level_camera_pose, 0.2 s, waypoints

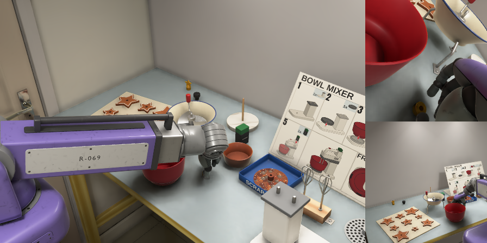R 26 811 940, 0 100 0, -4 0 100, 11, tips 18 26 104, 18 69 105, 6 36 87, -9 31 78, -19 32 71. Base. Camera 1683, -3 56 83, 100 5 0
R506703485500600500496500600011t500500500i500500500m500500500r500500500l500500500 B500500500

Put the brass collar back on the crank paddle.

R507706485i500499500l501499500
